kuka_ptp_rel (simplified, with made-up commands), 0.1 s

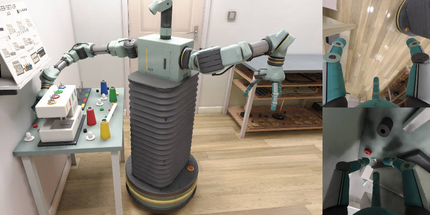R joints 61 76 -82 83 132 -39 -138, 542 -470 51, 57 40 -72, -63 77 -7, 38, tips 0 -27 146, 23 13 146, -24 14 146. L joints 106 24 65 110 25 127 86, 164 586 302, 0 0 -100, 0 -100 0, 142, tips 0 82 147, 71 -41 147, -71 -41 147. Torso joints 270. Base. Camera 1150 662 698, -76 -46 -46, -53 85 3

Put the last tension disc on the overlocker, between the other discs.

R: PTP_REL {A1 0.45, A2 -1.16, A3 -0.33, A4 -0.53, A5 -1.71, A6 0.40, A7 1.05}
